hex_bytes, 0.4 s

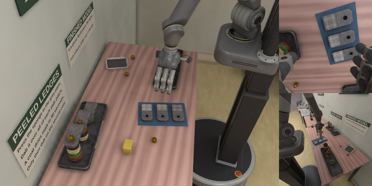R 152 848 988, 0 100 -1, -33 -1 -94, 125, tips 0 -75 176, 30 73 179, 0 73 178, -30 73 178. Base. Camera 1027, 1 69 72, 100 -2 0

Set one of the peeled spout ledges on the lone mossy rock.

85BAD2AFC8027F55402C7800800800800800800800800800800800800800800800
